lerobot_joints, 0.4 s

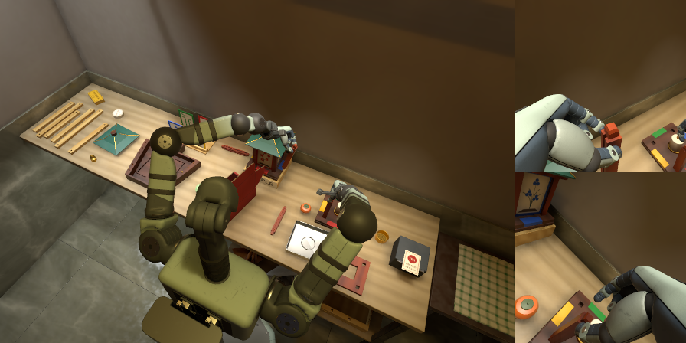R joints 146 11 2 104 -6 -6 -7, 573 -187 199, -1 19 -98, 100 9 1, 20, tips 12 17 105, 13 62 105, 5 37 62, -8 34 55. L joints 136 22 62 85 37 -20 1, 585 1 371, -5 -59 -81, -100 3 4, 8, tips 12 -23 105, 13 -51 105, 5 -37 60, -8 -34 52. Torso joints 729. Base. Camera -165 -197 1204, 56 25 -79, 45 -89 3
{"right_j1.pos": 146.1, "right_j2.pos": 11.4, "right_j3.pos": 2.4, "right_j4.pos": 104.2, "right_j5.pos": -6.0, "right_j6.pos": -6.1, "right_j7.pos": -7.1, "right_grip.pos": 25, "right_thumb_x.pos": 12.5, "right_thumb_y.pos": 16.7, "right_thumb_z.pos": 104.9, "right_index_x.pos": 12.8, "right_index_y.pos": 61.6, "right_index_z.pos": 105.5, "right_middle_x.pos": 5.3, "right_middle_y.pos": 36.5, "right_middle_z.pos": 62.0, "right_ring_x.pos": -8.4, "right_ring_y.pos": 34.0, "right_ring_z.pos": 55.3, "left_j1.pos": 135.6, "left_j2.pos": 22.5, "left_j3.pos": 61.5, "left_j4.pos": 84.7, "left_j5.pos": 36.6, "left_j6.pos": -19.5, "left_j7.pos": 1.5, "left_grip.pos": 10, "left_thumb_x.pos": 12.3, "left_thumb_y.pos": -23.4, "left_thumb_z.pos": 104.6, "left_index_x.pos": 13.4, "left_index_y.pos": -50.5, "left_index_z.pos": 105.2, "left_middle_x.pos": 5.3, "left_middle_y.pos": -37.0, "left_middle_z.pos": 59.5, "left_ring_x.pos": -8.5, "left_ring_y.pos": -33.8, "left_ring_z.pos": 52.5, "t1.pos": 728.9, "forward.pos": 0.0, "left.pos": 0.0, "turn_left.pos": 0.0}

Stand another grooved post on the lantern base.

{"right_j1.pos": 151.0, "right_j2.pos": 11.3, "right_j3.pos": 2.2, "right_j4.pos": 108.4, "right_j5.pos": -11.4, "right_j6.pos": -8.2, "right_j7.pos": -18.4, "right_grip.pos": 24, "right_thumb_x.pos": 12.3, "right_thumb_y.pos": 16.6, "right_thumb_z.pos": 104.9, "right_index_x.pos": 12.7, "right_index_y.pos": 61.9, "right_index_z.pos": 105.5, "right_middle_x.pos": 5.3, "right_middle_y.pos": 36.7, "right_middle_z.pos": 61.6, "right_ring_x.pos": -8.3, "right_ring_y.pos": 34.0, "right_ring_z.pos": 54.8, "left_j1.pos": 135.6, "left_j2.pos": 22.4, "left_j3.pos": 61.5, "left_j4.pos": 84.6, "left_j5.pos": 36.6, "left_j6.pos": -19.6, "left_j7.pos": 1.5, "left_grip.pos": 0, "left_thumb_x.pos": 12.6, "left_thumb_y.pos": -26.9, "left_thumb_z.pos": 103.8, "left_index_x.pos": 13.8, "left_index_y.pos": -47.5, "left_index_z.pos": 104.4, "left_middle_x.pos": 5.2, "left_middle_y.pos": -36.8, "left_middle_z.pos": 60.1, "left_ring_x.pos": -8.5, "left_ring_y.pos": -33.8, "left_ring_z.pos": 52.4, "t1.pos": 728.9, "forward.pos": 0.0, "left.pos": 0.0, "turn_left.pos": 0.0}
